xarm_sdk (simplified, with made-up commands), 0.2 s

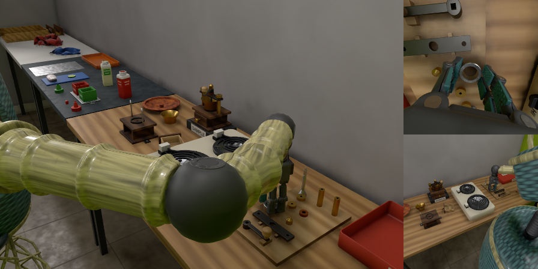R 709 -490 39, 1 0 -100, 44 90 0, 45. Base. Camera 22 -1004 667, 57 69 -44, 77 -64 -1
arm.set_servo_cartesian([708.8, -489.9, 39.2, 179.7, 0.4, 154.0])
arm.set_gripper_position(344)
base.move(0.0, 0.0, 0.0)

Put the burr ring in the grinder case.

arm.set_servo_cartesian([708.5, -490.6, 38.6, 179.8, 0.4, 154.0])
arm.set_gripper_position(256)
base.move(0.1, 0.0, 0.0)
